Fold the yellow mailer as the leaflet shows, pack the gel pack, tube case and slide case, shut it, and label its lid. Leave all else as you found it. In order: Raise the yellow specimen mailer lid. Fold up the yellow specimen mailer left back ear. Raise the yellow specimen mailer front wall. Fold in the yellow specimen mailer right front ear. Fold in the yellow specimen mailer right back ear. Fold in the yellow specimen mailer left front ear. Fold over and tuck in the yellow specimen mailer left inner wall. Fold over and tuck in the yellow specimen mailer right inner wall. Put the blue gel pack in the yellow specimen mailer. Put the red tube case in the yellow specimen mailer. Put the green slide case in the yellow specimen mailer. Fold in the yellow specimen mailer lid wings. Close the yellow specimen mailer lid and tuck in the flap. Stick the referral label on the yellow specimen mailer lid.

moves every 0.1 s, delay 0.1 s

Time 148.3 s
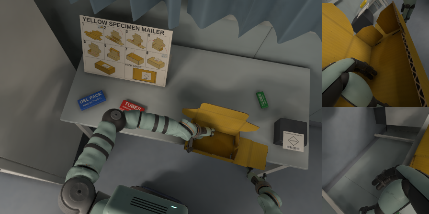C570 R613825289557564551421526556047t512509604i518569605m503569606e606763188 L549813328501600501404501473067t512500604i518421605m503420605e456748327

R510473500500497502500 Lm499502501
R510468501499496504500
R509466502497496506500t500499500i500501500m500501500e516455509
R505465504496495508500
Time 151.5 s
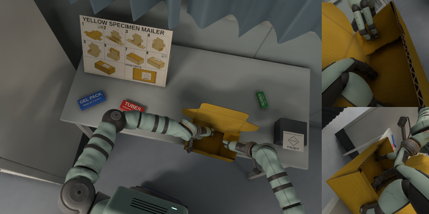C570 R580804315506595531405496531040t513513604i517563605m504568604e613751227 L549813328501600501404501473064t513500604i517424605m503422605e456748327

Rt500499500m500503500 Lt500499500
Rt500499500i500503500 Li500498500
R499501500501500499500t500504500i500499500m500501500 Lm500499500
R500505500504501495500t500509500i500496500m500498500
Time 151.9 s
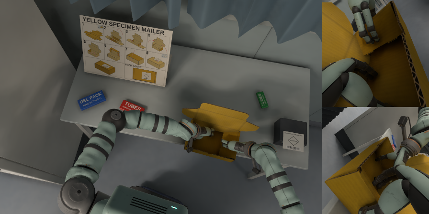C570 R579804315506595531405496530049t513509604i517569605m504572605e613751227 L549813328501600501404501473064t513500604i518424605m504422605e456748327

R501508500506502492500t501517498i500490499m500495499
R501508500506503492500t502526495i500485498m500492499 Lt499500500
R501506501506502493500t502525494i500486498m500493499 Lm500500501
R500504501503501496500t503529491i500482496m500489498
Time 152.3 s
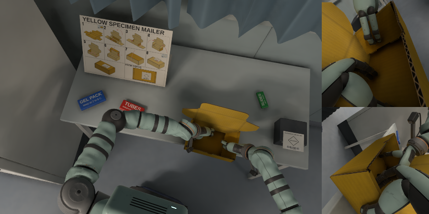C570 R580807315516591538406503533038t512515604i518563605m504568604e613752225 L549813328501600501404501473064t513499604i518423605m504422605e456748327

R500503502t504528491i500485496m500489498
R499502503500500500500
R498501502t504526491i499490497m500494499
R499501502500500500500t504523492m500498500
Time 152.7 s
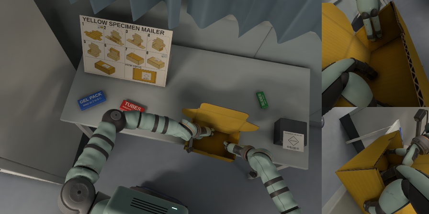C570 R582807315520589540406506534020t512522603i518554603m504556602e614752224 L549813328501600501404501473064t513500604i517423606m503423605e456748327

R500502502t504524492i499489497
R500502503501500500500m500499500
R501502503501500499500i500488496
R502502503
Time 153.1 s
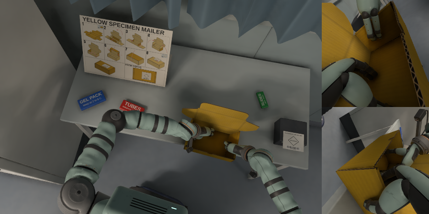C570 R582807315521589541406506534018t512524603i518555604m504555603e614752223 L549813328501600501404501472065t513500604i517423606m503422605e456748327

R502502503i499487496
R502502503500501499500
R502502503t503521492m500497499
R503502503
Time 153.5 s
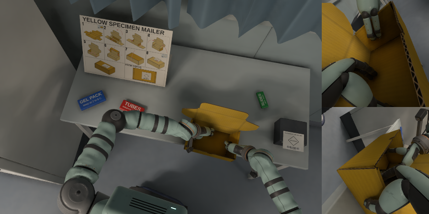C570 R583807315522588542406507535017t513525603i518555604m504555603e614752223 L549813328501600501404501472065t513500604i517422605m503422605e456748327

Rt504524491i499482494m500492498
R504502503500501499500
hold
R504501502
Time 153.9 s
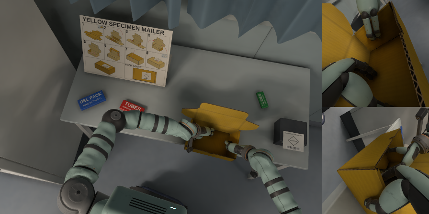C570 R583807316522588542407507535017t512526603i517555604m503555603e614752223 L549813328501600501404501472065t513499604i517422605m503421605e456748327

R503500502
R503499502
R502498502
R501497502t504522491i500484494m500492497
